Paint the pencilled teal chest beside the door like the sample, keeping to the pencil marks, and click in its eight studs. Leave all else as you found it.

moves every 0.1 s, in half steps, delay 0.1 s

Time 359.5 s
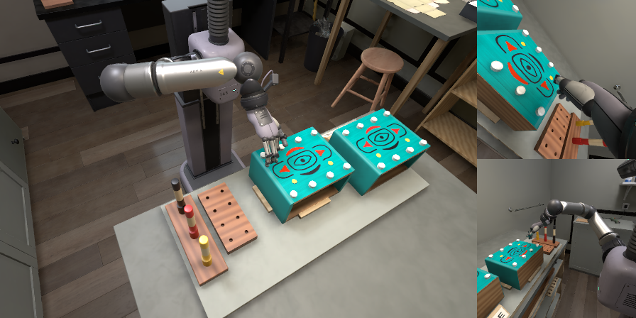C554 R524630359499600500550500413000t543570573i514576607m502566602r486573600e437598377

Rt484481495r502490470
Rt493491497i500498499m500498494
Ri500498500m500500495
R502500503496502498500t499498498i500499500
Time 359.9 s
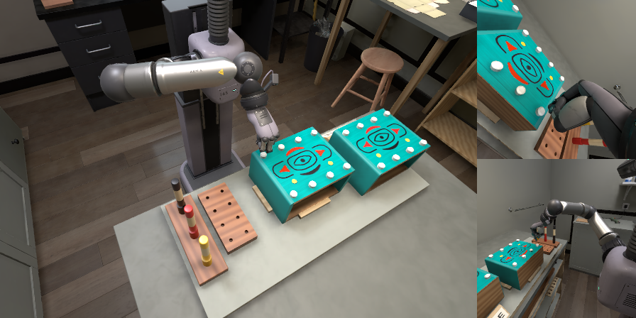C554 R524630359499600500550500413000t520540570i514543605m505536566r491534556e437598377

R500502504494502494500t498498498i500498500
R499506505487500487500
R496510505481500481500
R493514507475500475500
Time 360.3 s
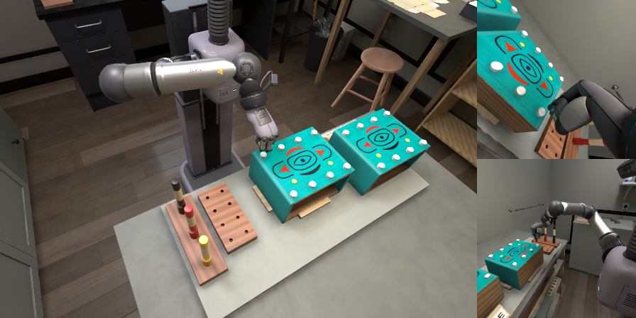C554 R524630359502600497550496413000t518538567i514541605m505537562r491534555e436599378

R494516509473500472500
R495514510474500473500
R496512509480498479500
R499512505486498485500
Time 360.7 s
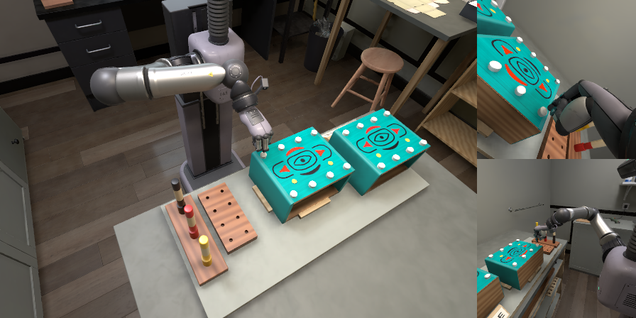C554 R523633359515598485548480415000t518537567i514541605m505537562r491534555e429602379

R500516504
R501524502
R501530502
R501534502i500499500
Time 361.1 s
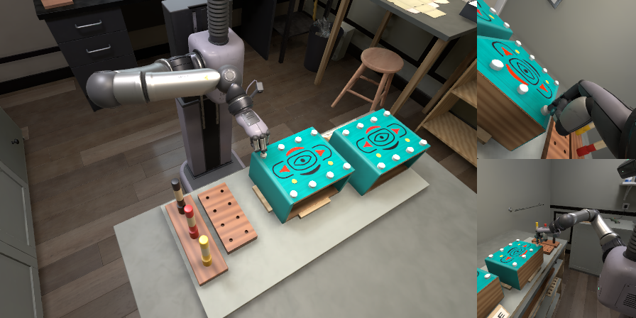C554 R523635359523595478547469417000t518537567i514541605m505537562r491534555e427605379

R501540502
R502544499
R504544495
R506526494i501496499e509508495
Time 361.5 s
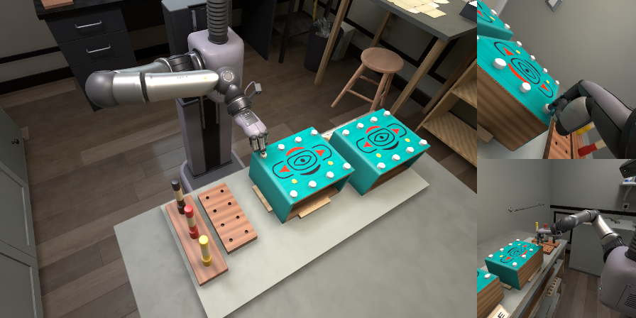C554 R523636360525593475546466418000t518537567i514543605m505537562r491534555e426606379

R505494492i501495499e509498499
R512476497i501494498
R525472506
R541476524501500502500
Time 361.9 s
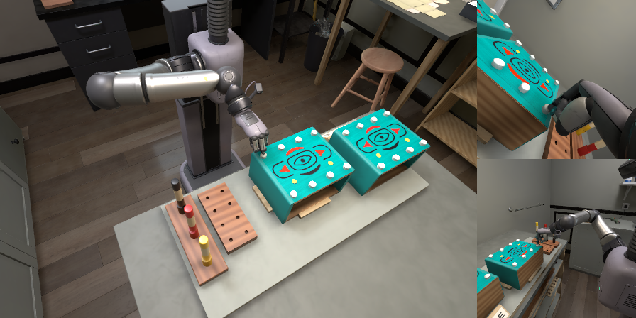C554 R523635360524594477546468417000t518537567i515540605m505537562r491534555e427606378

R558488537i500501500
R564500540
R559506534i500502501
R541512524
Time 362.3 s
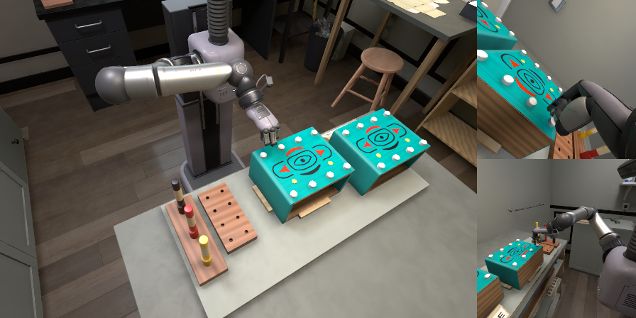C554 R531633364523595478546469417000t518537567i515539604m505537562r491534555e435600377

R523518514
R509524506
R504530502e508514490
R501534502e505518490
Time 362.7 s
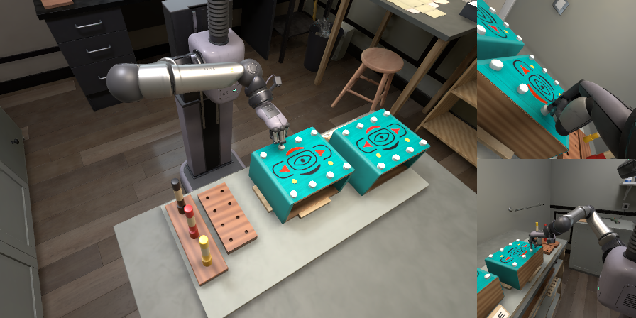C554 R536635367523595478546469417000t518537567i515540605m505537562r491534555e441598377

R501540502
R502544499i499500500
R504544495i500498499
R505526492i500497499
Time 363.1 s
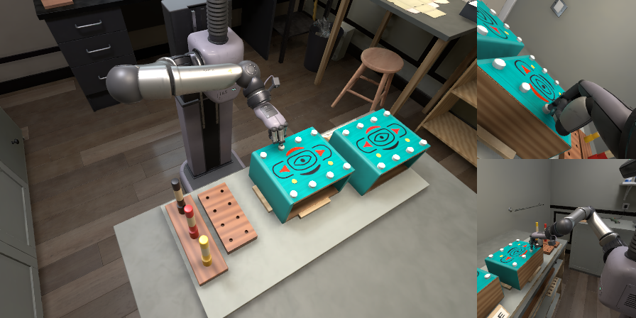C554 R536636368525594476546466418000t518537567i514543605m505537562r491534555e441599376

R505494492i500495499
R511478495i501494498
R522474505
R540476523
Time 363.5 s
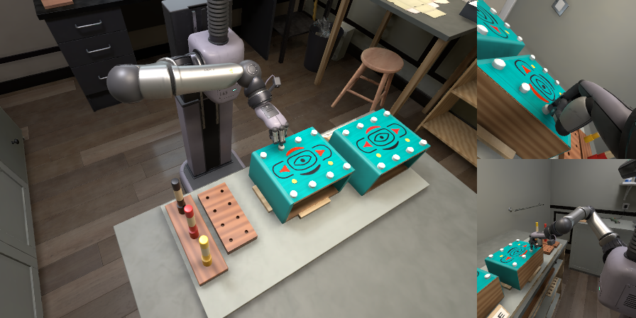C554 R536636367523595477546469417000t518537567i515539604m505537562r491534555e442598376

R559488539e569476502
R564498540e577480502
R559506534i499503501
R541512524
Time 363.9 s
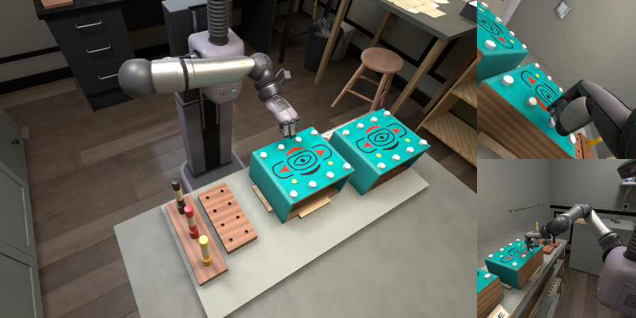C554 R544633371523595478546469417000t518537567i515537604m505537562r491534555e450594377

R523518514i500501501
R510526508i500501500
R504532502i500501500
R501534502
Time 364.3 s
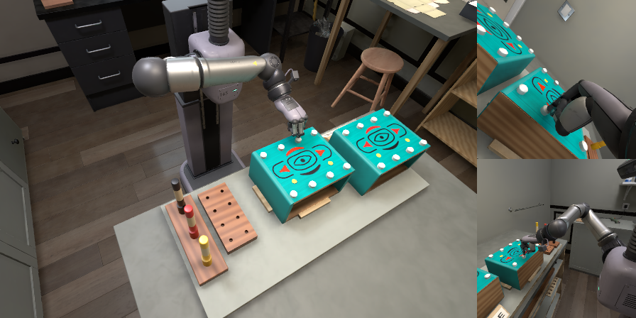C554 R549635374523595478546469417000t518537567i515539604m505537562r491534555e457594377

R501542502i499503501
R502546499i499503501
Ri499503501
R506528494
